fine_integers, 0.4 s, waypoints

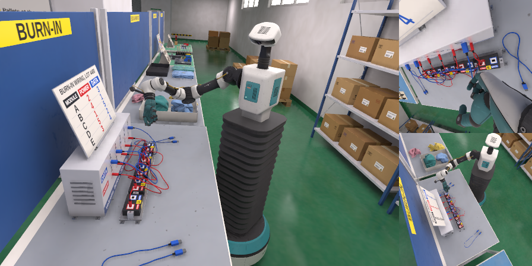R 512 -334 1084, 30 94 -19, 21 -26 -94, 24, tips 17 20 107, 16 74 108, 6 44 74, -10 40 66, -21 39 59. Base. Camera 1276 612 1619, -70 -56 -44, -65 75 8
51245,-33370,108448,-17795,277,-4283,2364,1665,2039,10682,1641,7432,10769,603,4374,7377,-982,4024,6593,-2142,3918,5948,0,0,0

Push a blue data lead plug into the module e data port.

46582,-36032,107028,-18372,-5718,-3468,1804,1665,2239,10682,1677,6686,10757,606,4384,7407,-984,4027,6609,-2136,3922,5966,-2,-2,-1
